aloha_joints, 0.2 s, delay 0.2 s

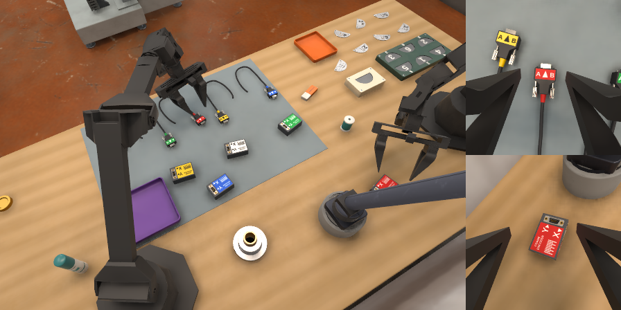R joints 75 -9 146 72 40 73, 15 -154 68, -49 52 -70, 79 61 -10, 66. L joints 30 47 53 20 101 45, 445 167 55, -47 -12 -87, -25 97 0, 45. Camera -88 302 678, 47 -21 -86, -48 -88 -5
[0.524, 0.824, 0.926, 0.354, 1.758, 0.781, 0.68, 1.315, -0.149, 2.547, 1.260, 0.692, 1.268, 1.00]

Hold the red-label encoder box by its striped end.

[0.529, 0.832, 0.984, 0.345, 1.701, 0.733, 0.69, 1.343, -0.048, 2.579, 1.428, 0.636, 1.088, 1.00]
